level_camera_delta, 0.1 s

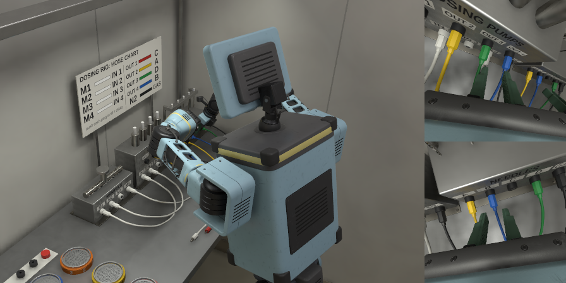R -20 1105 1946, -40 88 27, 53 -2 85, 27. L -121 1078 1757, -32 83 45, 35 -34 87, 27. Base. Camera 1218, 2 51 86, 100 -4 0

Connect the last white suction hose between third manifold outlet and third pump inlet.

R527486484500516501500 L511497466487486504500 B500500500
